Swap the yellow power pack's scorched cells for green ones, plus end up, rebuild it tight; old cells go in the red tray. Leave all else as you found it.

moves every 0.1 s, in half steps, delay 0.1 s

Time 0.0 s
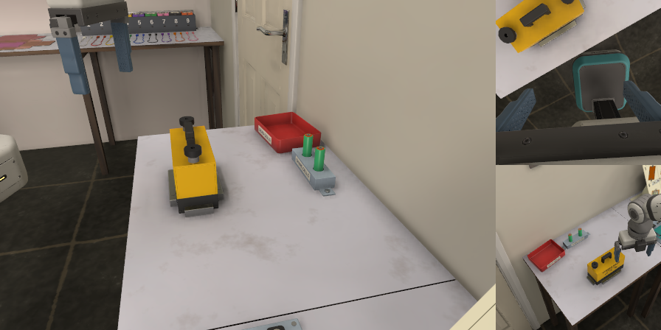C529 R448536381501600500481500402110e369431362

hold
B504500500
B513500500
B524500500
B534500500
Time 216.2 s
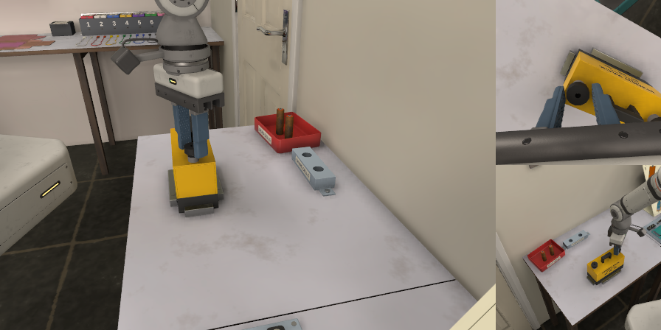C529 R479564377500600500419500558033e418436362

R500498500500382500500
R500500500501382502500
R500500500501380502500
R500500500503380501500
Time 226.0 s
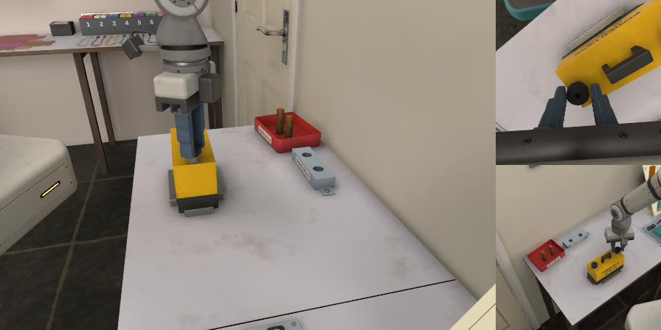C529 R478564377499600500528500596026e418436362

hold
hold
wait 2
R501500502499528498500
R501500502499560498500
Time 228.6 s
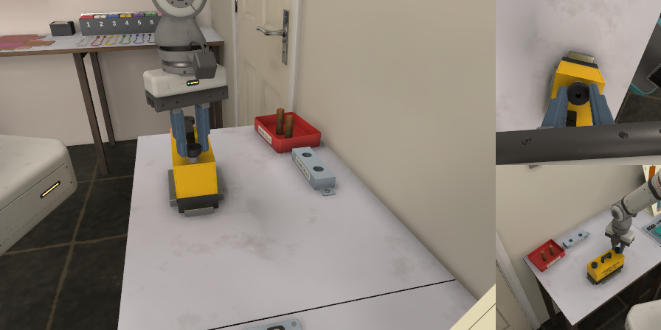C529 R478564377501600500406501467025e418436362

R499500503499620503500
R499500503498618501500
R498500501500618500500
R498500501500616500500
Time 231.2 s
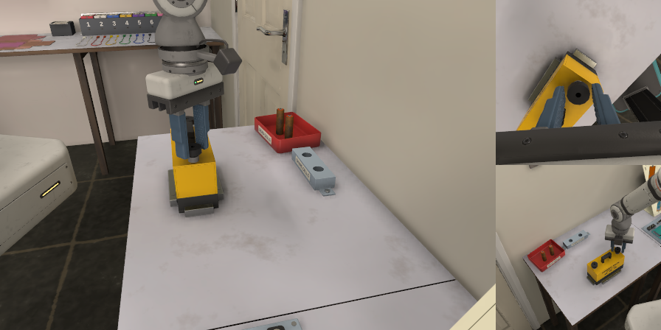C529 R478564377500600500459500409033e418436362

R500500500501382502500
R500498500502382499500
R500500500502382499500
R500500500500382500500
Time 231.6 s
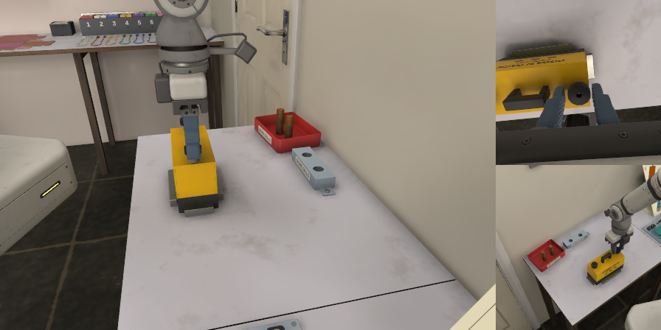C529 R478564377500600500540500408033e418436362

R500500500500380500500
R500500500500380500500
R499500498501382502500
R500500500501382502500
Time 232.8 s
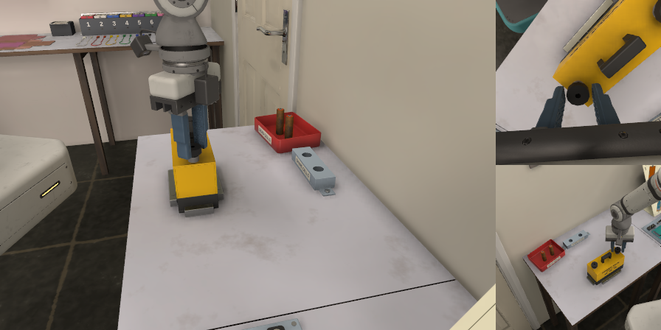C529 R478564377499600500531500595033e419436362

hold
hold
R500500500500500500467
hold
hold
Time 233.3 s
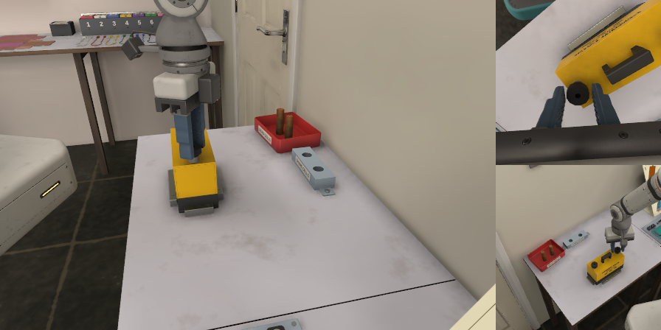C529 R478564377500600500528500596033e418436362

hold
hold
hold
hold
hold
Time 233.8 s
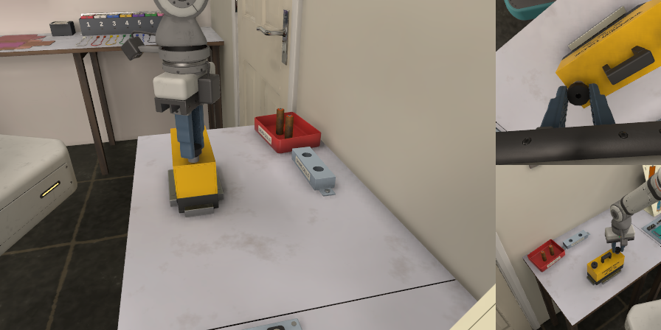C529 R478564377500600500528500596025e418436362

hold
hold
R500500500500528500500
R500500500500560500500
R500500500500590500500
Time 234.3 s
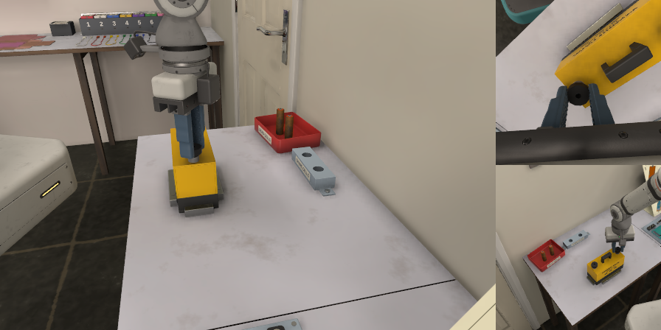C529 R478564377500600500546500589025e418436362

R500500500500606500500
R500500500499616498500
R500500500497618499500
R500500500498618501500
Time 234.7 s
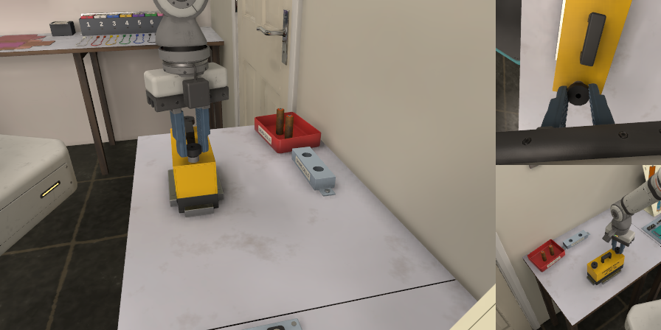C529 R478564377500600500595500531025e418436362

R500500500498618501500
R500500500498618501500
R500500500498618501500
R500500500498618501500
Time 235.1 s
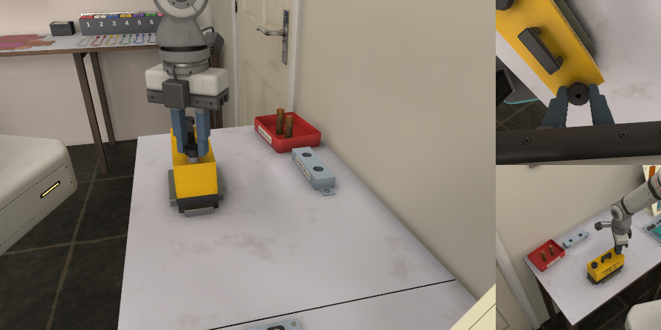C529 R479564377500600501587500451025e418436362

R498500501498620501500
R498500501498620501500
R498500501498618501500
R498500501498618501500
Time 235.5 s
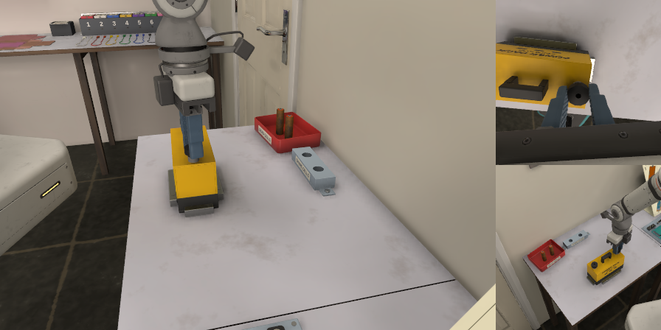C529 R479564377500600501522501402025e418436362

R498500501498618501500
R498500501498618501500
R498500501496618502500
R498500501499620503500
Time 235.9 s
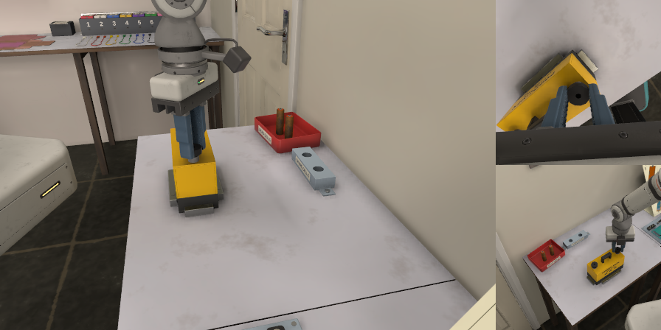C529 R479564377501600500443501418025e418436362

R498500501499620503500
R499500503499618503500
R499500503499618503500
R499500503499620503500
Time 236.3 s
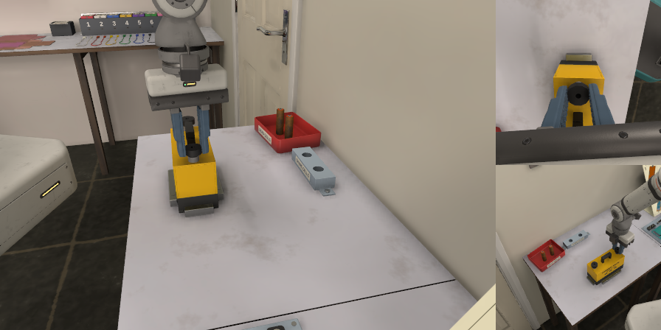C529 R479564377500600500401500487025e418436362

R499500503498620501500
R499500503500618500500
R499502503500616500500
R499500503500600500500
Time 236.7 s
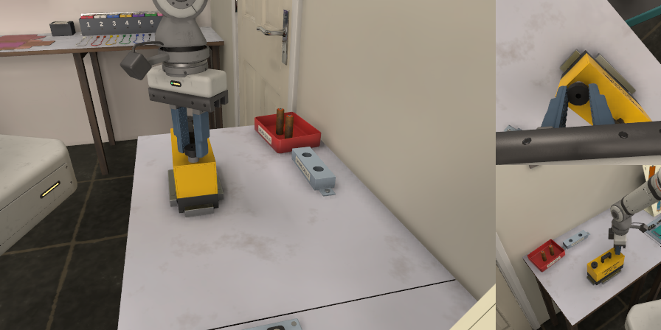C529 R478564377501600500423501564025e418436362

R499500503501578502510
R501500502501546502508
hold
hold
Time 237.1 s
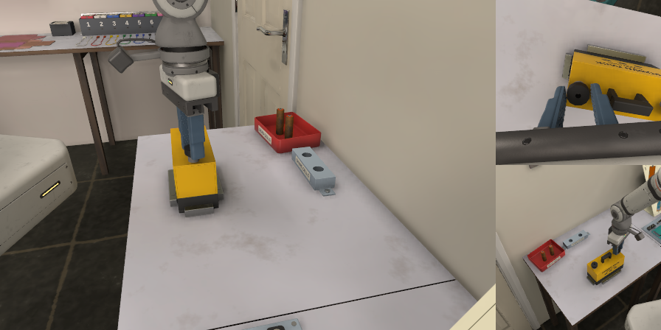C529 R478564377500600500452500588033e418436362

R500500500500500500500
hold
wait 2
R497500499500472500500
R498500501500442500500
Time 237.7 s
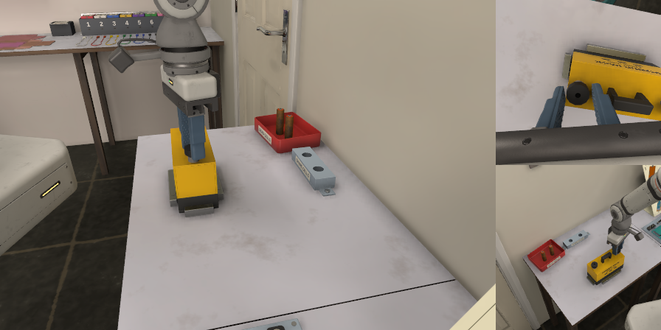C529 R478565377500600500447500585033e418436362

R500500500500412500500
R502500499500394500500
R500500500501384502500
R500498500501380502500
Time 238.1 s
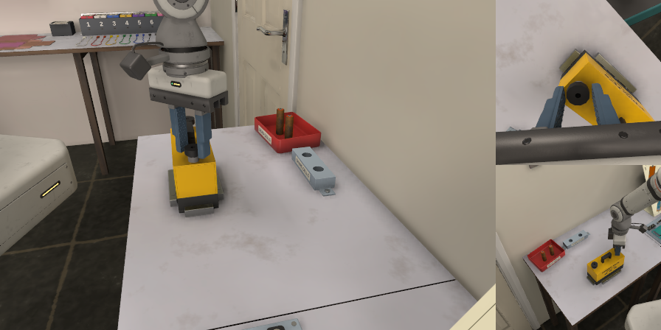C529 R478565377500600500405500531033e419437362

R500498500503380501500
R500500500502382499500
R500500500502382499500
R500500500500382500500
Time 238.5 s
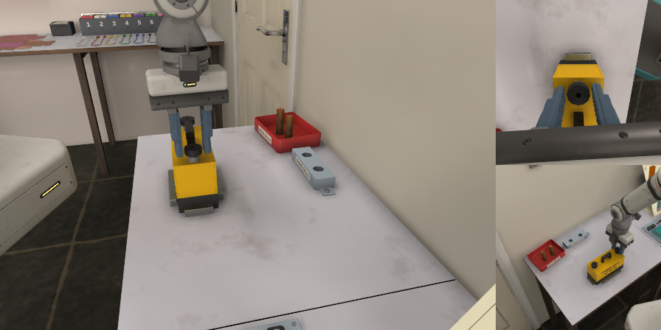C529 R478565377500600500413500450033e418436362

R500500500500382500500
R500500500500382500500
R500500500501382502500
R500498500501380502500
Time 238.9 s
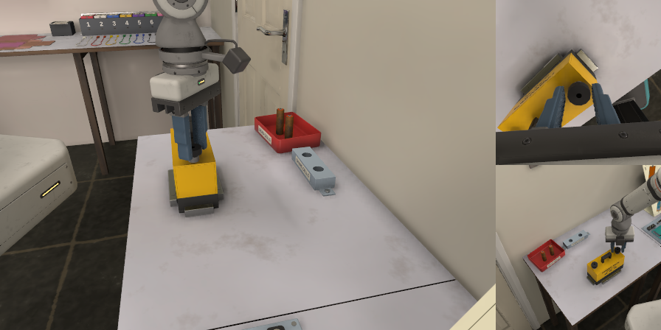C529 R478565377500600500478500402033e419436362

R500500500501380502500
R498500501502382499500
R500500500502382499500
R499498498500382500500
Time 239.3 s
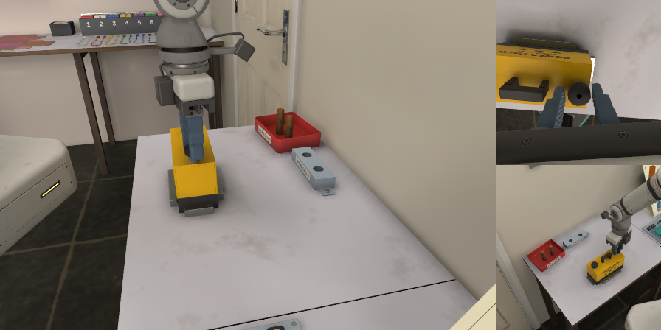C529 R478565377500600500558500418033e418436362

R499500498500382500500
R500500500500382500500
R500500500500382500500
R500500500500380500500
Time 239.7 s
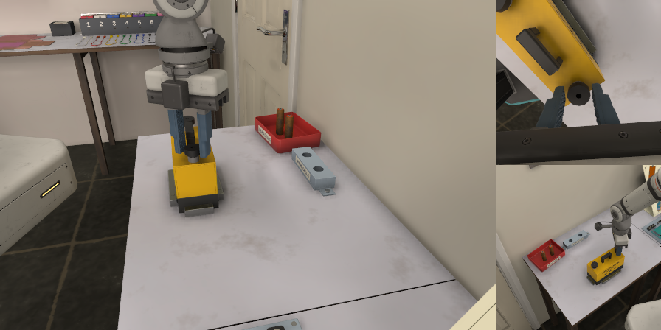C529 R478565377500600500599500488033e418436362

R500500500501380502500
R500498500501382502500
R500498500503382501500
R500500500502384499500
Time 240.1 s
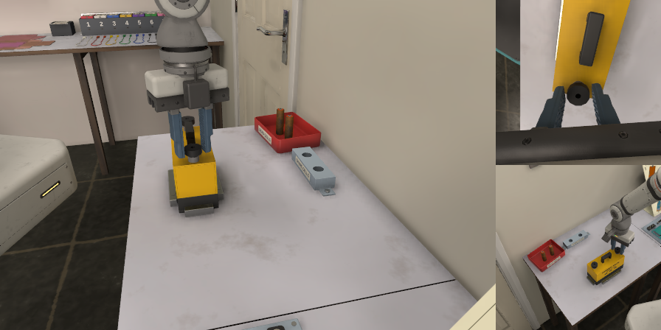C529 R478564377499600500576501565033e419436362

R500500500502400499500
R500500500500422500500
R500500500500454500500
hold
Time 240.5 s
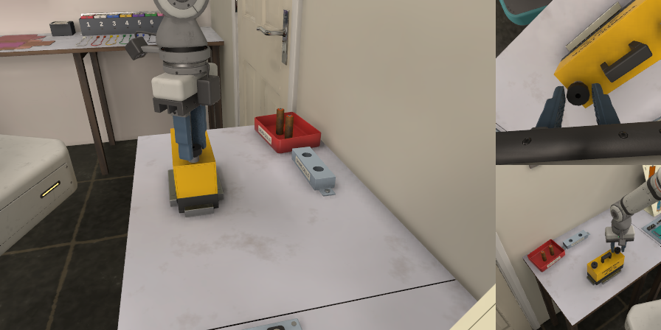C529 R478565377500600500529500596033e419436362

hold
R500500500500502500467
hold
hold
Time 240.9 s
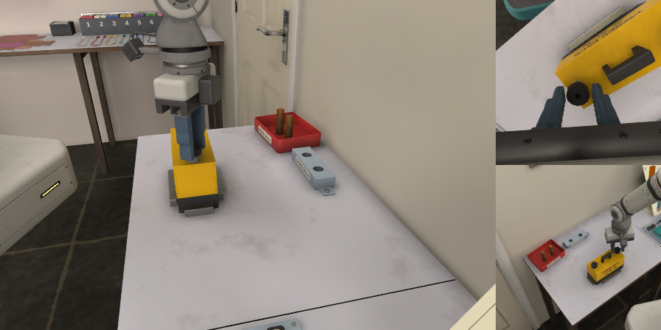C529 R478565377500600500528500596032e419437362

hold
hold
hold
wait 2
R500498500500526500500
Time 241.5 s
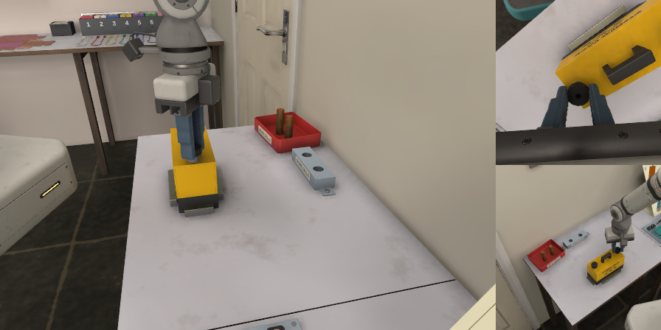C529 R478565377500600500528500596025e419437362

R500498500500556500500
R500498500500586500500
R500498500500602500500
R500498500500612500500
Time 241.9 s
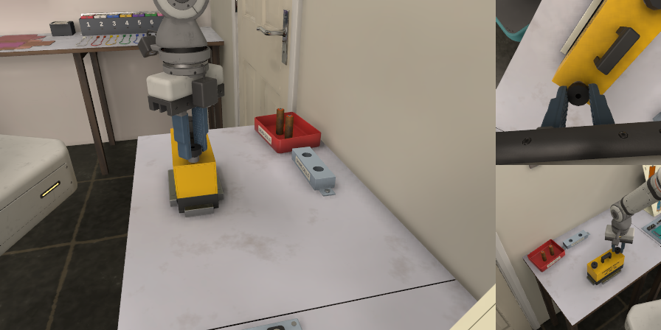C529 R478565377500600500573500568025e419437362

R500498500498614501500
R500498500498614501500
R498500501497614499500
R498500501497614499500
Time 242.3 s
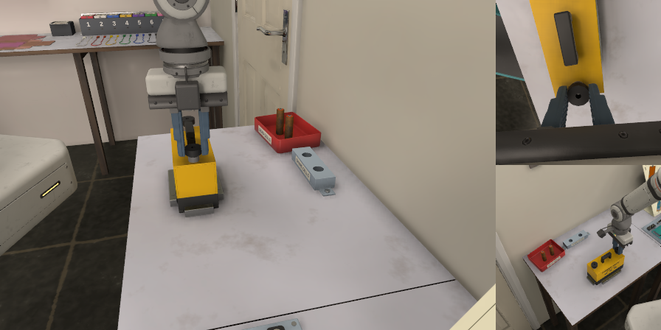C529 R478565377500600500600500495025e418436362

R500500500498614501500
R500500500498616501500
R500500500498616501500
R500500500498614501500
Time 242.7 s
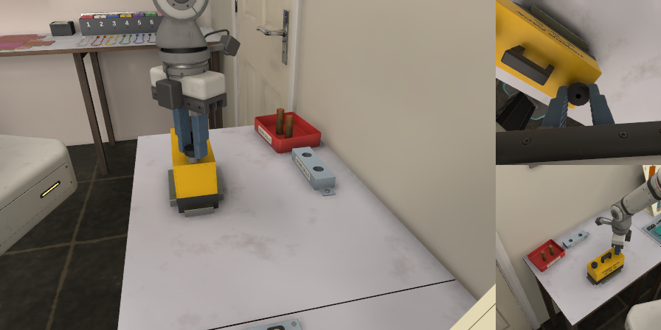C529 R478565377500600500565500424025e419436362

R500500500498614501500
R498500501498614501500
R498500501498614501500
R498500501498614501500
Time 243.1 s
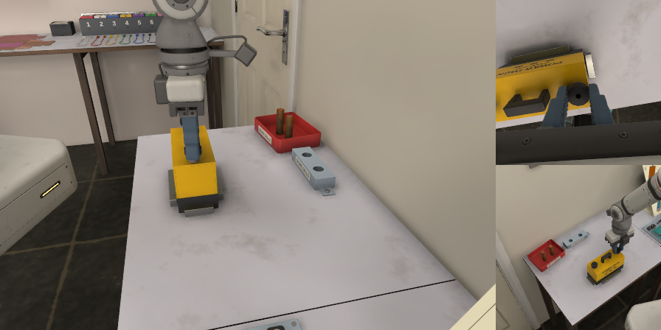C529 R478565377500600501491501400025e418436362

R498500501498614501500
R498500501498614501500
R498500501498612501500
R499500503498598501500
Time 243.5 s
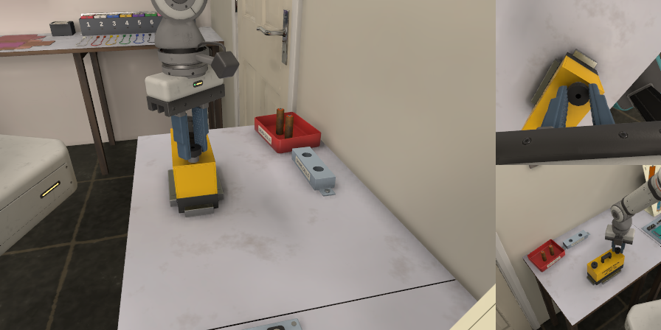C529 R478565377501600501423501436025e418436362

R499500503499578503500
R501500502499548503500
hold
hold
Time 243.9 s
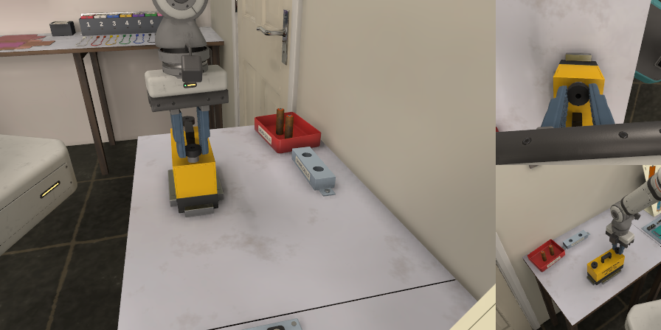C529 R478565377500600500406500466025e419437362

hold
R501500502500504500511
hold
hold
hold
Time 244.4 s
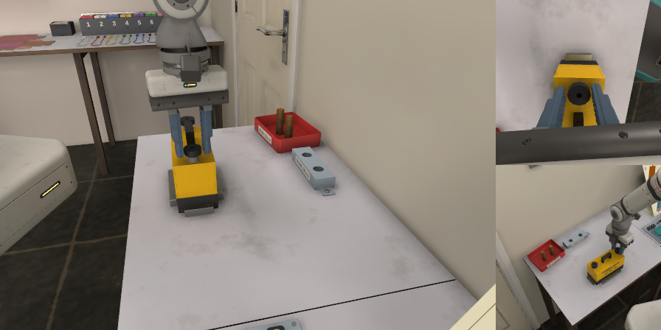C529 R479565377500600500405500468036e419437362

hold
hold
R498486501
R497470499500496500540
R500452500500470500540
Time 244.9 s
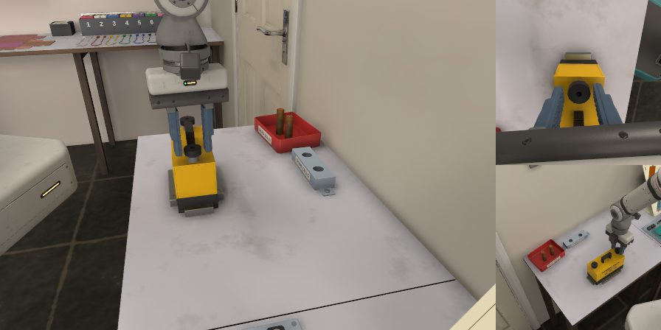C529 R478562377500600500406500467036e416436362

R497444499500442500540
R494442501500426500540
R486446503501420502540
R478452506501418502540
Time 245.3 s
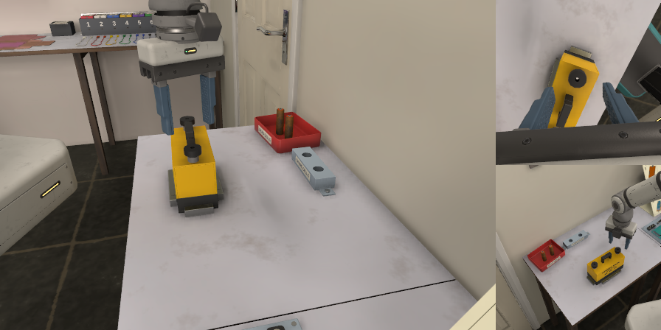C529 R477551377500600500431500428068e408433360

R472458507501418502540
R465464506500418500533
R463466507500418500500
R461468508500418500500
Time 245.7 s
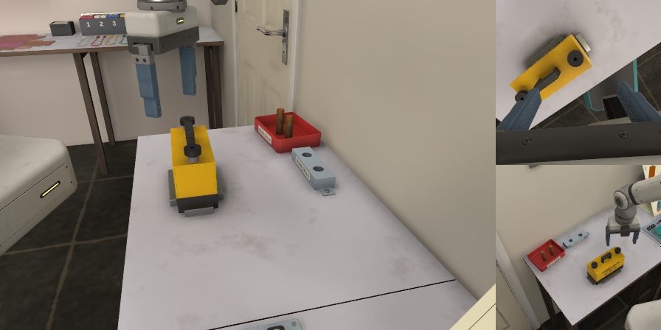C529 R470543379500600500482500402104e397431358

R464468509501422502500
R470474506501436502500
R479482503501454502500
R487492502500476500500
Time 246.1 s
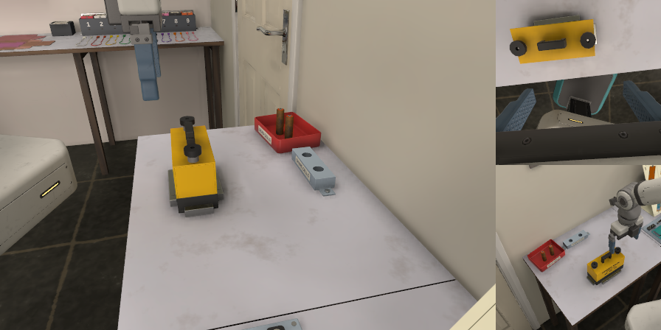C529 R464538380500600500527500404110e389430356

R496496502500492500500
hold
hold
R500500500500500500500
